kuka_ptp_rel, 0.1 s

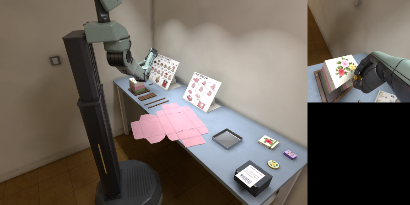R joints -65 48 64 38 -99 -67, 238 661 162, -2 2 -100, -80 60 3, 15, tips 19 38 149, 30 72 150, 8 73 150, -14 51 68. Torso joints 628. Base. Camera 137 -1033 824, 10 86 -50, 99 -15 -5

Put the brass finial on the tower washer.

PTP_REL {A1 0.00, A2 -0.30, A3 0.09, A4 -0.02, A5 0.16, A6 -0.13}
GRIP(0.6)
